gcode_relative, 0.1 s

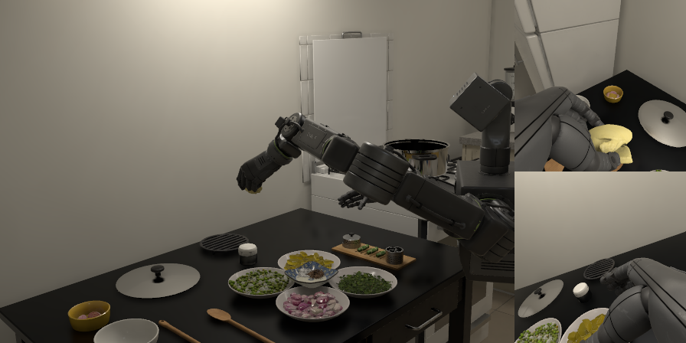R 438 -318 217, 63 65 -42, 72 -70 -1, 81, tips 13 -10 103, 18 89 104, 3 90 105, -11 90 102, -24 88 86. L 622 111 384, 33 -54 -77, -76 -64 12, 17, tips 12 -18 105, 12 -60 105, 5 -36 60, -8 -34 54, -18 -33 48. Base. Camera 196 1380 728, 30 -93 -23, -95 -30 -4

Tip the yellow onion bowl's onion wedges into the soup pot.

T1 G91 G1 X-2.8 Y-3.9 Z-0.1 A0.2 B-0.2 C0.0 S80.6
T2 G91 G1 X-3.1 Y-4.4 Z2.0 A0.2 B-0.2 C0.0 S13.4
M100 (base) 6.7 5.6 1.2
